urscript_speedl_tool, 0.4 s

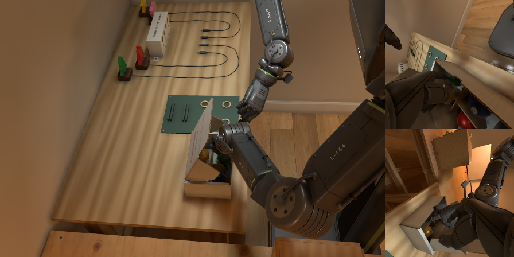R 66 807 678, -61 79 7, -11 0 -99, 17, tips 13 19 105, 13 60 105, 5 36 63, -8 34 56, -18 33 50. L -15 905 591, -46 87 -18, -19 -30 -94, 0, tips 28 -66 79, 24 -93 102, 5 -34 53, -9 -32 49, -19 -31 46. Base. Camera 983, -8 78 62, 100 10 0

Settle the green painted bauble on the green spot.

speedl(in_tool([0.000, 0.000, 0.000, 0.00, 0.00, 0.00]), a=5) # right
rq_move(203) # right
set_thumb([0.000, 0.000, 0.000]) # right
set_index([0.000, 0.000, 0.000]) # right
set_middle([0.000, 0.000, 0.000]) # right
set_ring([0.000, 0.000, 0.000]) # right
set_little([0.000, 0.000, 0.000]) # right
speedl(in_tool([-0.022, -0.017, 0.010, 0.00, 0.00, 0.00]), a=5) # left
rq_move(255) # left
set_thumb([0.000, 0.000, 0.000]) # left
set_index([0.000, 0.000, 0.000]) # left
set_middle([0.000, 0.000, 0.000]) # left
set_ring([0.000, 0.000, 0.000]) # left
set_little([0.000, 0.000, 0.000]) # left
set_base([0.000, 0.000, 0.000])
